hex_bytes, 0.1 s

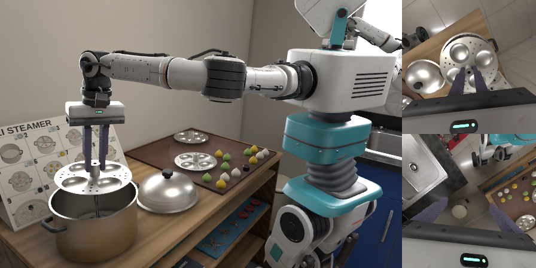R 610 162 1335, 0 100 0, -98 0 -20, 128. L -258 337 672, -9 100 -1, -83 -8 -56, 24. Base. Camera 558, 2 33 94, 100 -5 0

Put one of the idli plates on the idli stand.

8008008008008008000008087F9829800800800FFF800800800
